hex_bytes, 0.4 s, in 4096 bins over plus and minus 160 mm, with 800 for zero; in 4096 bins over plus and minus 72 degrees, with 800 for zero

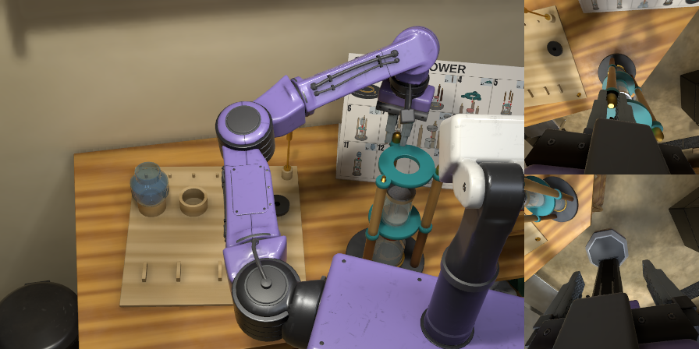R 444 969 779, 0 100 0, 96 0 -28, 94. L 282 1050 1059, 0 100 0, 94 0 -33, 17. Base. Camera 1377, 2 74 67, 100 -2 0

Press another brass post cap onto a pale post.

80080080080080080000080B805800800800800AB0800800800
